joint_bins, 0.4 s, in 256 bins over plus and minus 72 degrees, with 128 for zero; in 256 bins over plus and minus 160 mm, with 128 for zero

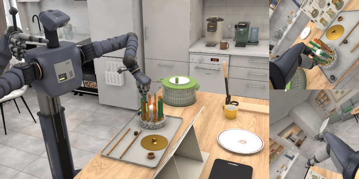R joints 86 64 -28 119 39 -95 124, 517 -380 647, 95 29 -13, 30 -95 5, 96, tips 15 -12 123, 21 106 124, 4 106 125, -13 107 122, -28 104 102. L joints 111 72 -119 131 52 -64 64, 472 284 182, 1 9 -100, -100 6 -1, 3, tips 16 -35 125, 16 -59 126, 7 -45 63, -10 -43 56, -22 -42 51. Torso joints 792. Camera 1409 -892 866, -60 70 -40, 77 63 -6

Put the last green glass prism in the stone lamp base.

128 128 128 128 128 128 128 255 128 128 128 128 128 128 128 128 128 128 128 128 128 128 128 124 128 127 127 123 130 131 0 128 128 128 128 128 128 128 128 128 128 128 128 128 128 128 128
